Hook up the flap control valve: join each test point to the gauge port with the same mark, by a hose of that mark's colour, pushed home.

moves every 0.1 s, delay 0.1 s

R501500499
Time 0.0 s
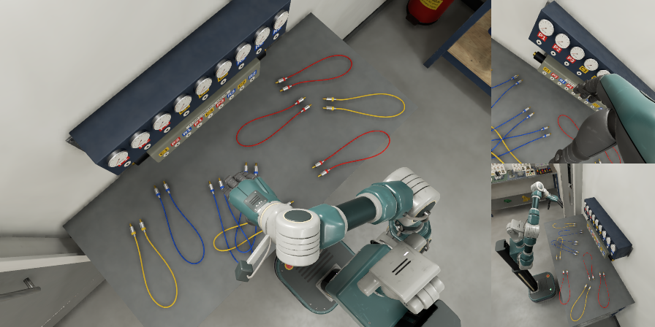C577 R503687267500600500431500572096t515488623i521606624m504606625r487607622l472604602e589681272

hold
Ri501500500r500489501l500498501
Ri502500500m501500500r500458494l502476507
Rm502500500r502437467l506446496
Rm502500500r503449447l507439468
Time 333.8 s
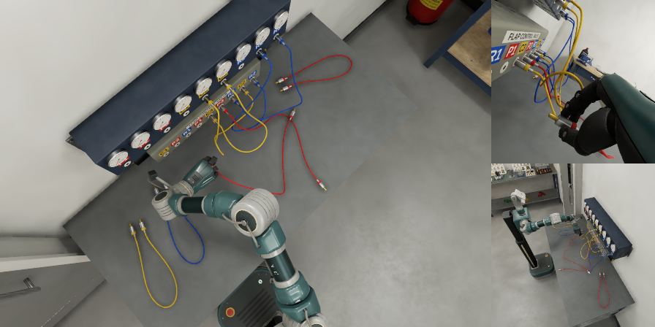C577 R472788317531584545564446556010t517529624i525554626m509553624r490543556l478542550e510717266

R519500527e522516515
R518499517t502530489i494482493m496488495e517509510
R510499508
hold
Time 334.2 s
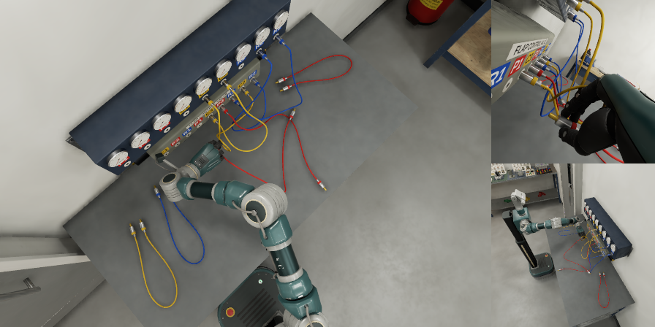C577 R478788330531584545564447556010t516529624i525554626m508553624r490543556l478542550e517723271

Rt503531489i496481492m500486493
hold
hold
Rt504533488i499481492m496486493
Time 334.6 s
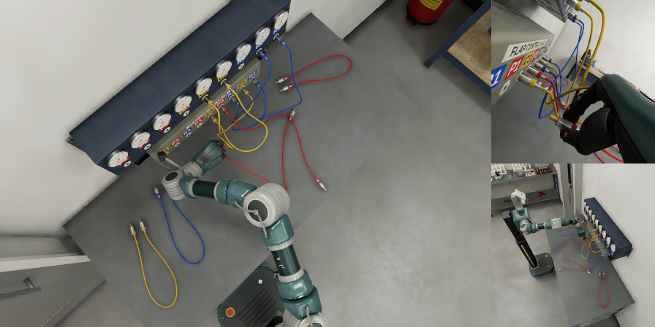C577 R478788331531583546563446556009t514528625i520552626m509552625r490543556l478542550e518723272

hold
hold
hold
hold
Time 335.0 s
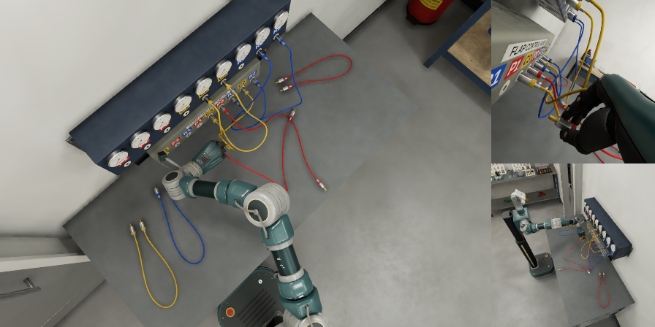C577 R479788331531583546563446556009t515528625i523552626m504552625r490543556l478542550e518723272

hold
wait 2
R499504488498499502500
R498511478495498505500t503530490i496483493m501488494
R500518471491497509500t503527491i497485494m501489495
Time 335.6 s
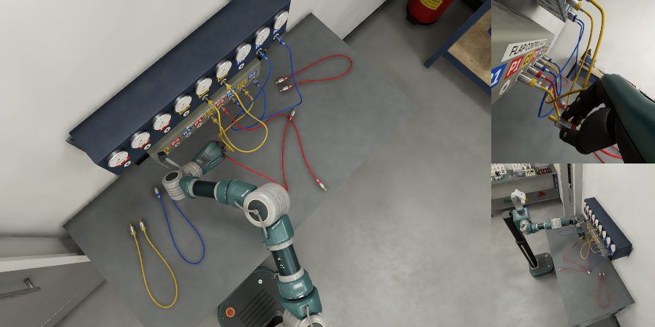C577 R478789330530584545564447556009t515528625i523552626m504552625r490543556l478542550e518723272

R504523471488495511500t502526492i496487495m502490495
R508527473487494512500t503526492
R510528476486494512500t502520495i497491497m501492497e536513511
R511529478486495512500m499492496e538519511
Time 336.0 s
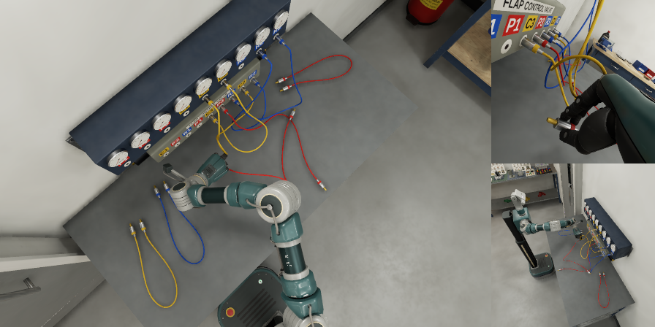C577 R479798319516593533566465567009t514527625i524550626m507552626r490543556l478542550e527723274

R512531480486495511500t502520495m498492497e540523510
R514537480487495510500m499492496e536528508
R514541481489495508500t503519496i497493498m499493497e531529506
R512538485493497505500e519525504
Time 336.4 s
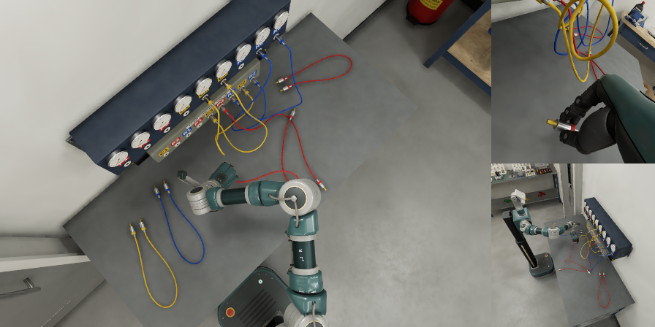C577 R483812310499599516564489576009t513526626i525548625m506552626r490543556l478542550e542731278

R507530489e508521503
R503521494e503518502
R501514496e501514501
R501506499
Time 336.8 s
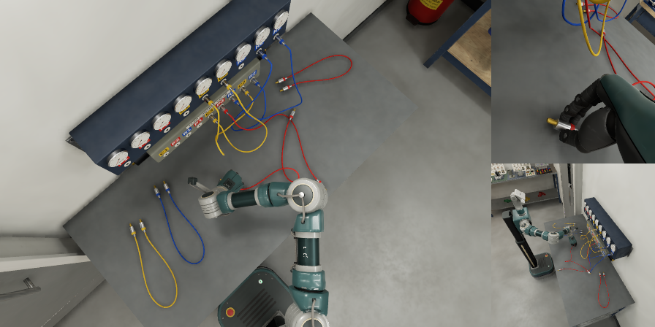C577 R486825305494599509562496578010t514526626i525549625m507552626r490543556l478542550e547740279

hold
Rt502519495i497491497m499492496
Rt502521494i497490496
Rt502522494i496490496m499491496
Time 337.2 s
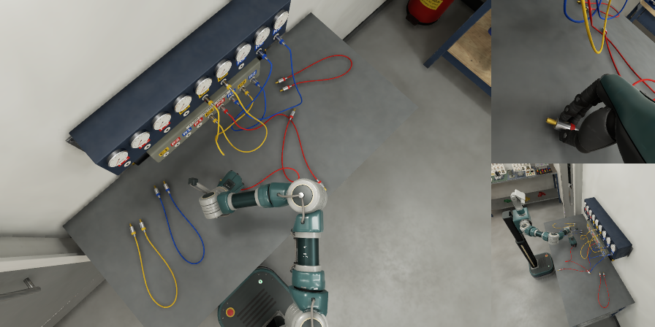C577 R486826305494599509562496578010t514526626i525550626m507552626r490543556l478542550e547742279

Rt501512498i498496499m500496498
Rt500501500i500502501m500500501
Rt501499500i501503501m500501500
Rt501499500i500503501m500502500
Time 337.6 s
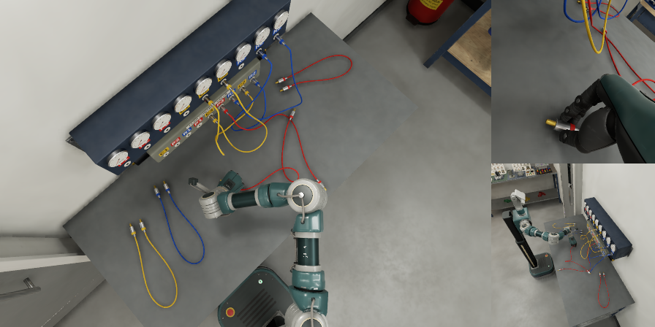C577 R486826305494599509562496578010t514525626i525549625m507553626r490543556l478542550e547742279

Rt500498499i500503500m500502499
Rt500498500i500503500m500503500
Rt501496499i500512500m500511499r500498503l501499503
Rt501494498i501517500m499514499r500497504l500499503
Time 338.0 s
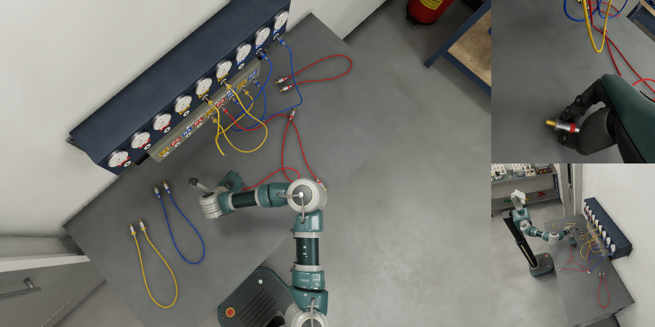C577 R487827305494599509562496578015t514523626i524550626m507556626r490543556l478542550e547742279

Rt501497499i500516500m499511499r500498506l501498506
Rt500500499i499509499m500505500l500499503
Rt500504500m500501500
Rt500505500r500500502l500500502
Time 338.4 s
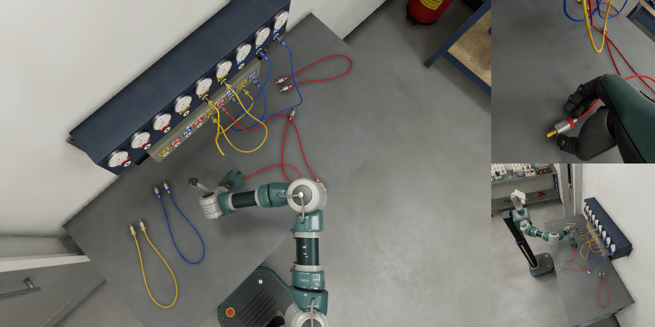C577 R487826305494599509562496578035t515518624i524568626m506569625r490540562l478540556e547742279

R500495498t500505500r500500502
R500489498r500500502
R501482498r500500502l501500502
R503478496t500501500r500500502
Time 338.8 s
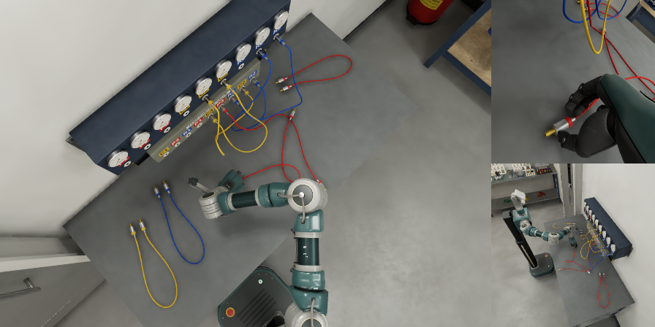C577 R487825305494599509562496578029t515524624i524568625m506569625r490540564l478540558e548741279

R506476494t500501500
R510477491
R509483491
hold
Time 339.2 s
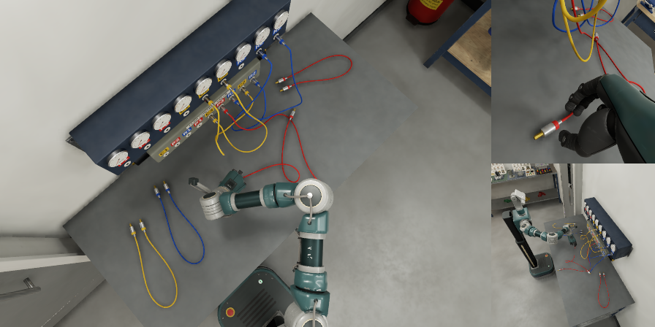C577 R489816304494599509562496578028t515525624i524568625m506569625r490540566l479539559e552737279

hold
hold
R500499499
hold
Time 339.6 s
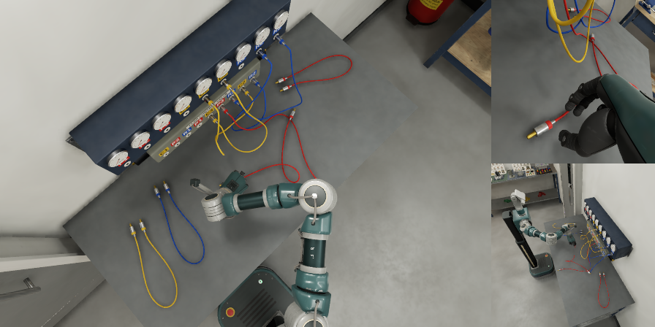C577 R490814303494599509563496578028t515525624i524568625m506569625r490540566l479539559e554737278

R501498499500499500500t500502500i500498500m500498500
R500492499500495500500t500504500
R500485499500489500500t500502500
R500482500501480500500t500504499i500498499m500498499
